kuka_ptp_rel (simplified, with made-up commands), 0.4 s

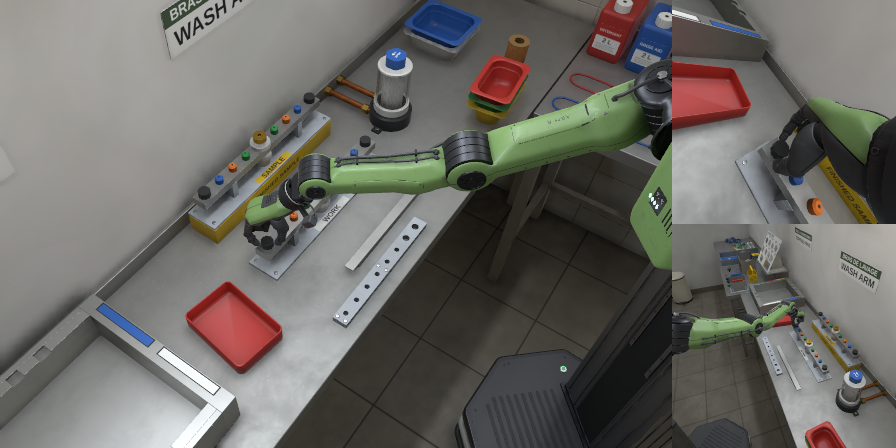R joints 57 8 29 -50 8, 752 -267 80, 0 0 -100, 97 -23 0, 18, tips 13 24 124, 19 69 125, 6 45 70, -11 42 61. Torso joints 776. Base. Camera 736 567 1183, -10 -61 -79, -99 14 1

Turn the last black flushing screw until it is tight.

GRIP(0.0)
SET_thumb({thumb_x -0.4, thumb_y 14.4, thumb_z -0.7})
SET_index({index_x 2.1, index_y -14.5, index_z -2.2})
